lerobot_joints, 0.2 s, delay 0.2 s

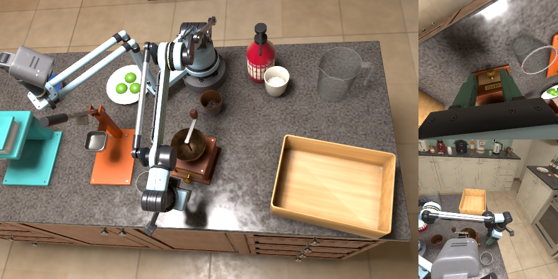R joints 48 52 104 -1 111 -168, 309 -346 102, -25 25 -94, -85 -52 8, 46. Camera 650 -355 1019, -40 17 -90, 65 75 -14
{"j1.pos": 47.8, "j2.pos": 52.0, "j3.pos": 104.2, "j4.pos": -0.8, "j5.pos": 110.6, "j6.pos": -168.3, "grip.pos": 49}

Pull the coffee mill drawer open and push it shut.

{"j1.pos": 47.8, "j2.pos": 51.3, "j3.pos": 106.4, "j4.pos": -0.9, "j5.pos": 110.5, "j6.pos": -168.3, "grip.pos": 49}
